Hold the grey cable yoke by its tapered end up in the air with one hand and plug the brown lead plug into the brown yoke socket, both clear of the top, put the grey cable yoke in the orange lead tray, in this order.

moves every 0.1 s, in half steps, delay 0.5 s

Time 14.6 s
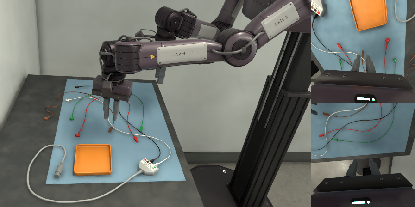C530 R516610488500600500484500599035e577578551 L479628445500600500401500517017e561556440

hold
L503512501500500500497
L504526500
L504532500
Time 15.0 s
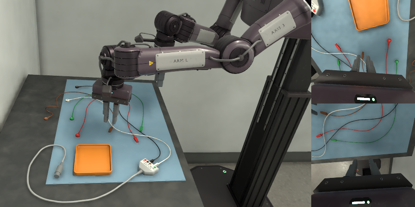C530 R516612488500600500484500599035e577581551 L479630445500600500401500517017e561560440

L502530499
L503522501500500500500
L503512501
L504506503
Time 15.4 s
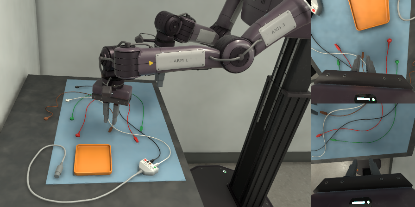C530 R516612488500600500484500599035e577581551 L479631445500600500401500517017e561559440

L504502503
hold
hold
L503498501500500500487
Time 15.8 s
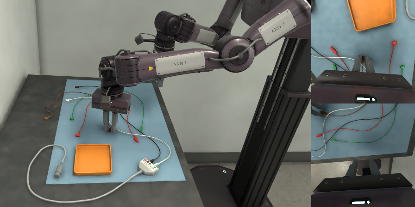C530 R516612488500600500484500599035e577581551 L480638445500600500401500517014e560559440

hold
hold
hold
L504498503
hold
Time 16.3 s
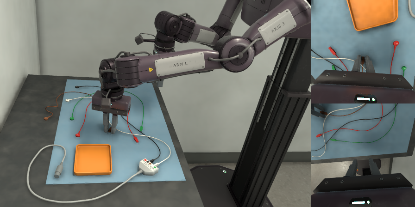C530 R516612488500600500484500599035e577581551 L480640445500600500401500517014e560559440

hold
hold
R493496490498494514500 L501494488
R486492480495486527500 L498490474
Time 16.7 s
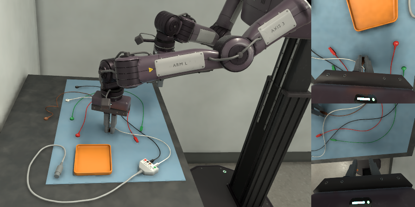C530 R516612488500600500484500599035e577581551 L479640445500600500401500517008e560559440

R484488477495484531500 L498488468
R487488477495484531500 L498486468
R487488477495484531500 L499486470
R487488477497484530500 L499482471501502502500
R485488478497484530500 L506478475500506504500
R487488477495482531500 L510474480500508504500
